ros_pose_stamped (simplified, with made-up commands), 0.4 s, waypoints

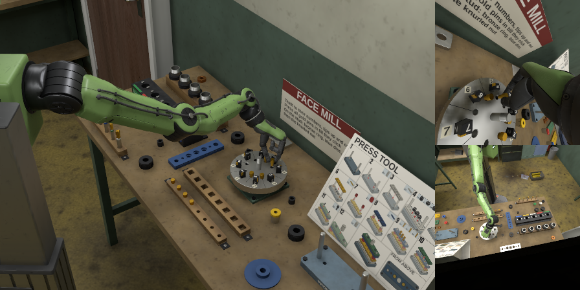R 357 -702 898, -35 0 -94, -1 -100 0, 2, tips 16 34 124, 16 57 125, 7 45 63, -10 43 56. Base. Camera -1044 -579 2063, 78 3 -62, 4 -100 -1
pose: {position: {x: 0.3572, y: -0.7017, z: 0.8976}, orientation: {x: 0.984, y: -0.004, z: -0.177, w: 0.000}}
gripper: {position: 0.0023}
thumb: {thumb_x: 0.0158, thumb_y: 0.0337, thumb_z: 0.1238}
index: {index_x: 0.0162, index_y: 0.0572, index_z: 0.1249}
middle: {middle_x: 0.0065, middle_y: 0.0448, middle_z: 0.0626}
ring: {ring_x: -0.0099, ring_y: 0.0432, ring_z: 0.0561}
base: {forward: 0.0000, left: 0.0000, turn_left: 0.000}

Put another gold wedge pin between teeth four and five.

pose: {position: {x: 0.3579, y: -0.7014, z: 0.8896}, orientation: {x: 0.984, y: 0.007, z: -0.175, w: -0.001}}
gripper: {position: 0.0000}
thumb: {thumb_x: 0.0182, thumb_y: 0.0476, thumb_z: 0.1188}
index: {index_x: 0.0188, index_y: 0.0441, index_z: 0.1197}
